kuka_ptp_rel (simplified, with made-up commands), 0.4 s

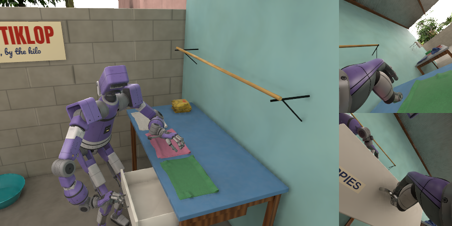R joints 55 51 -106 71 -112 -87 169, 389 -223 700, 78 50 -37, 31 21 93, 0, tips 16 40 123, 21 50 122, 5 57 124, -13 60 121. L joints 42 47 -40 133 -28 -58 69, 526 150 932, 73 -4 -68, -68 4 -73, 35, tips 15 -22 124, 21 -72 125, 4 -72 125, -13 -73 122. Torso joints 392. Base. Camera 1253 -1008 1804, -52 75 -42, 82 58 3

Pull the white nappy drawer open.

R: PTP_REL {A1 -0.60, A2 0.72, A3 -0.12, A4 -0.40, A5 -0.36, A6 -1.06, A7 0.63}
L: GRIP(35.3)
